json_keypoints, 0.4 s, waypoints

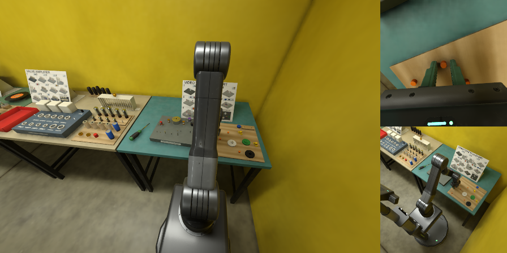R 490 -53 864, 0 0 -100, 95 -31 0, 25. Base. Head 8 43. Camera -86 12 1527, 72 10 -69, 14 -99 0
{"arm": {"points": [489.9, -52.7, 983.8, 468.9, -45.9, 863.7, 511.3, -59.8, 863.8]}, "base": [0.0, 0.0, 0.000], "head": [0.141, 0.759]}

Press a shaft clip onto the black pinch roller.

{"arm": {"points": [490.0, -51.9, 983.0, 480.6, -48.9, 863.0, 499.6, -55.2, 863.0]}, "base": [0.1, 0.0, 0.000]}
